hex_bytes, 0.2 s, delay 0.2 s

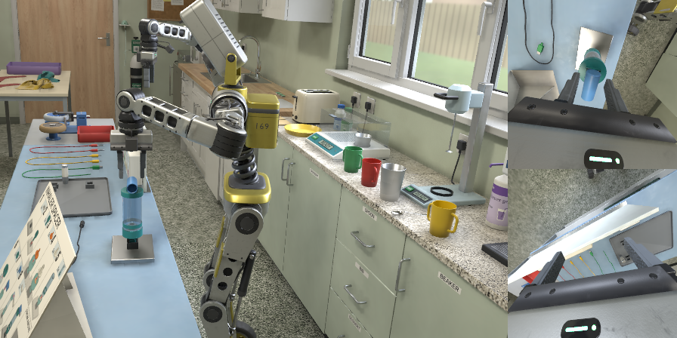R -389 344 2080, 0 100 0, 4 0 -100, 110. L -313 494 1413, 0 100 0, 98 0 22, 46. Base. Camera 1595, 2 31 95, 100 -6 0

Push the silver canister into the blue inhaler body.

8008008008008008000009C27777F280B86B7BD950800800800
